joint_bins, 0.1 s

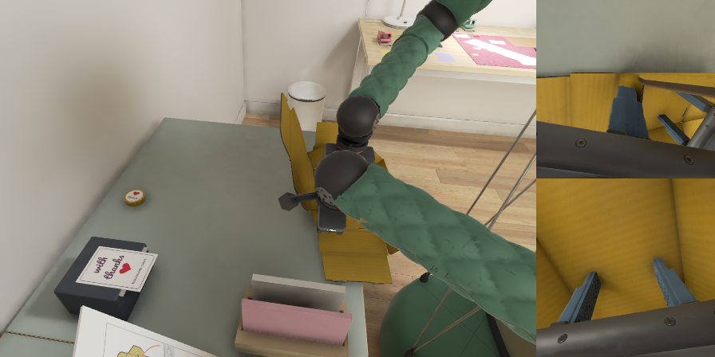R joints 25 30 -69 101 34 -84 -27, 530 -45 765, 0 0 -100, 100 2 0, 65. L joints 9 30 -38 103 48 -73 39, 577 102 808, 3 -44 -90, 4 -90 44, 0. Torso joints 945. Base. Camera 637 595 1328, 10 -75 -65, -99 -14 2

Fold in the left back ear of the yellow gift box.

128 128 128 128 128 128 128 151 130 124 126 125 126 127 129 0 128 128 128 128
